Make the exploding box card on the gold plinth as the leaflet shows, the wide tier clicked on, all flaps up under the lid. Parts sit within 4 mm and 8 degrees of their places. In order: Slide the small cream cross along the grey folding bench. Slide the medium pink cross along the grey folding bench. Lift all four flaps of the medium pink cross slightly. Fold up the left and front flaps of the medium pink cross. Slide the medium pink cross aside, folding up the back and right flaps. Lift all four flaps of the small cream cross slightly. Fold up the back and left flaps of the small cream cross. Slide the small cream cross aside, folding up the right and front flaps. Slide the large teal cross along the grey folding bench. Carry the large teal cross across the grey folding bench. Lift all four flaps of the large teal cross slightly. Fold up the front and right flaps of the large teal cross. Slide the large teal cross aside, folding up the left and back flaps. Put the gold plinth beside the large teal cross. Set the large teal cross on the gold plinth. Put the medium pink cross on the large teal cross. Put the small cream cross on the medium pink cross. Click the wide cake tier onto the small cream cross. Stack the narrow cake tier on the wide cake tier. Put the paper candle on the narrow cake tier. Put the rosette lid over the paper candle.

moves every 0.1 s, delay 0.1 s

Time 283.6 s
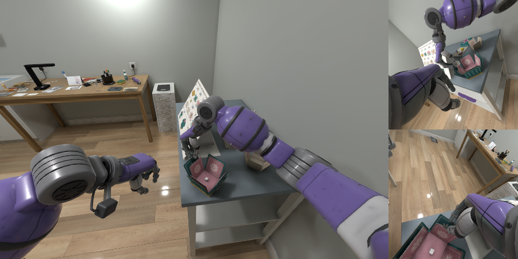C537 R501608348516596478422526557010t515534624i521559625m504559625r487559621e570575304 L470596308505600508448509415011t515472624i515435626m507457574r490460566e402577239

R542484486508494503500
R557484488510493503500e562488475
R558492496508494502500r500502500e556484474
R557500507505495501500
R554507515502496499500
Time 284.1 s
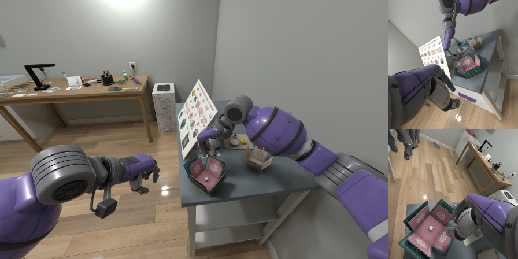C537 R520603346514599491417516553021t515529624i521565625m504565625r487566622e591571296 L470596308505600508448509415011t515472624i515435626m507457574r490460566e401578239

R551511523500497497500
R549514529498498496500
R545515533495499495500
R544515536494500493500
R542515539492501492500
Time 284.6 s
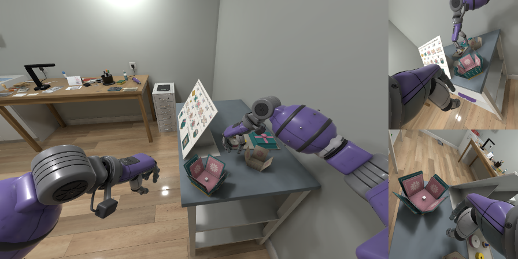C537 R546609357518598491415520548021t515529624i521565625m504565625r487566622e599567292 L470596308505600508448509415011t515472624i515435626m507457574r490460566e402578239

R537513537491501492500
R524508525493501494500
hold
R501500501
hold
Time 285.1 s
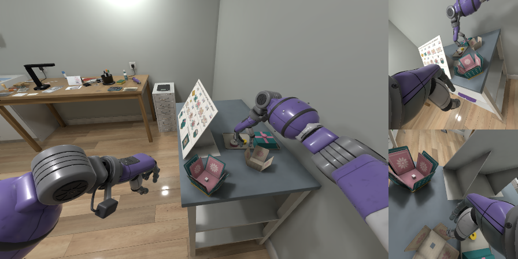C537 R561614371527594479418534546021t515529624i521565625m504565625r487566622e587564302 L470596308505600508448509415011t515472624i515435626m507457574r490460566e402578239

R500501500
R503512498500499499500
R507523495
R509525494
R507519495
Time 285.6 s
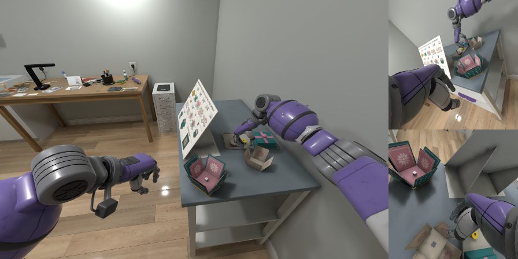C537 R562618370529594479418535545021t515529624i521565625m504565625r487566622e588566301 L470596308505600508448509415011t515472624i515435626m507457574r490460566e402578239

R503511497
R501504499500500499500
R500501500
Rt500502500i500498500m500499500r500497500
Rt500505500i500496500m500496500r500494500
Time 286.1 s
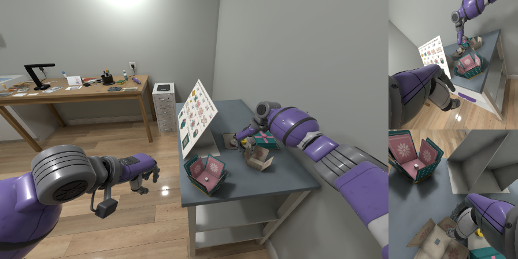C537 R564623369529593479418536545021t515529624i521565625m504565625r487566622e589568299 L470596308505600508448509415011t515472624i515435626m507457574r490460566e402578239

Ri500496500
Rt500504500i500495500m500496500r500494500
Rt500504500i500495500m500496500r500494500
Rt500504500i500495500m500496500r500494500
Rt500504500i500495500m500496500r500494500
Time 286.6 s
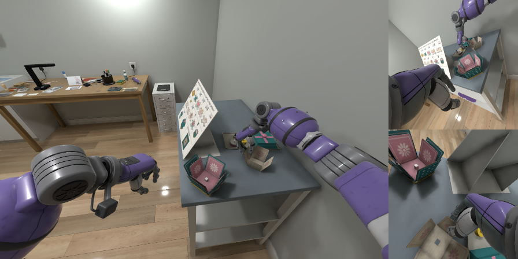C537 R564624369529593479418536545010t515534624i521559625m504560625r487558622e589568299 L470596308505600508448509415011t515472624i515435626m507457574r490460566e402578239

Rt500504500i500495500m500496500r500495500
Rt500504500i500495500m500496500
Rt500504500i500496500m500496500
Rt500501499i500498499m500501500r500498499
Rt501506498i500496498m500500499r500497499
